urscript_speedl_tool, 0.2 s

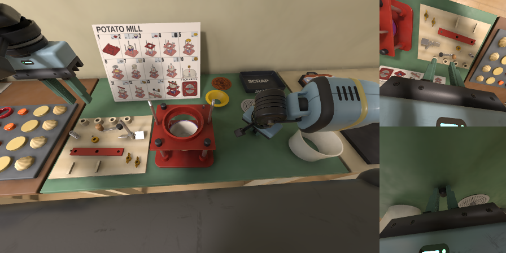R 267 437 271, 29 93 24, -64 1 77, 18. L -285 229 239, 1 100 -1, -100 1 -6, 31. Base. Head -4 56. Camera 453, 0 83 55, 100 0 0

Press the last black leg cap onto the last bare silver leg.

speedl(in_tool([-0.016, -0.001, -0.028, -0.02, 0.44, 0.01]), a=5) # right
rq_move(255) # right
speedl(in_tool([0.000, 0.000, 0.000, 0.00, 0.00, 0.00]), a=5) # left
rq_move(184) # left
set_base([0.000, 0.000, 0.00])
set_head([0.00, 0.00])
